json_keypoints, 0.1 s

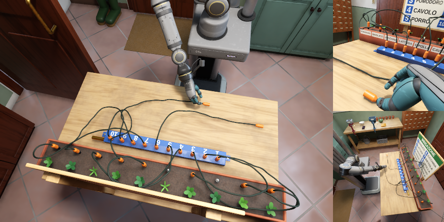R 415 3 43, -1 57 -82, 100 1 0, 11, tips 12 22 104, 13 57 105, 5 36 62. Base. Camera 871 -19 892, -40 -13 -91, -21 98 -4
{"arm": {"points": [415.6, -66.2, 141.6, 398.9, 2.4, 43.4, 430.2, 2.8, 43.3], "thumb": [12.2, 22.5, 104.0], "index": [12.9, 56.7, 105.2], "middle": [5.4, 36.1, 62.2]}, "base": [0.0, 0.0, 0.000]}

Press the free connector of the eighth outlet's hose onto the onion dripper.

{"arm": {"points": [410.5, -52.6, 131.5, 398.1, 16.9, 33.2, 429.3, 15.4, 33.1], "thumb": [12.6, 22.8, 104.3], "index": [12.8, 56.4, 105.2], "middle": [5.2, 36.2, 61.7]}, "base": [0.0, 0.1, 0.000]}
